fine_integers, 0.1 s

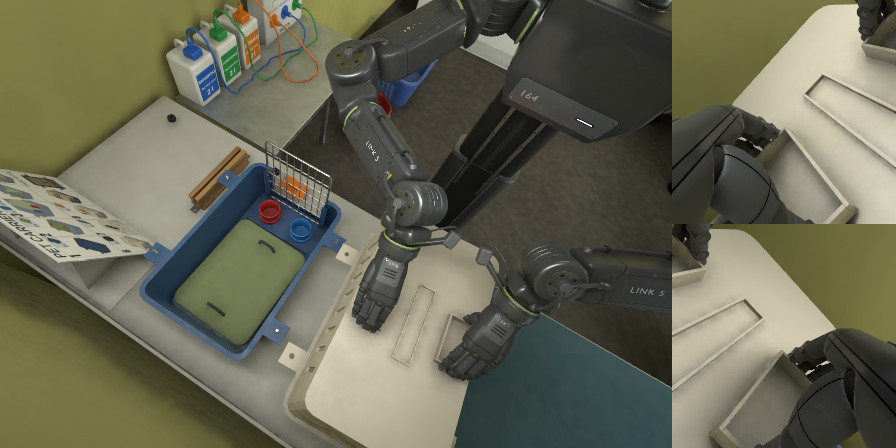R 615 -122 327, 4 1 -100, 98 20 4, 81, tips 13 -10 103, 18 91 103, 3 88 105, -10 87 102, -23 81 89. L 605 32 327, 4 -1 -100, -100 8 -4, 81, tips 13 9 103, 17 -92 103, 3 -88 105, -11 -87 102, -24 -83 89. Base. Camera 813 -179 903, -44 -13 -89, -51 85 12
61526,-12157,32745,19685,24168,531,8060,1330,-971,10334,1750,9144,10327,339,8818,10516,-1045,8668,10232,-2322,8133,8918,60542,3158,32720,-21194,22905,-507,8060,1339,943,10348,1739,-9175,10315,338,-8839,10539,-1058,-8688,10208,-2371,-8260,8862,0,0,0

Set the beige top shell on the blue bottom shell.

58354,-13949,38247,18917,24859,413,7170,1510,5056,9678,1725,5555,10723,320,6591,10403,-972,7788,10338,-2324,8130,8920,56432,1224,38272,-21940,22192,-483,7187,1400,-4799,9816,1697,-5703,10785,404,-6720,10486,-1032,-7777,10322,-2367,-8247,8868,-5,-12,0
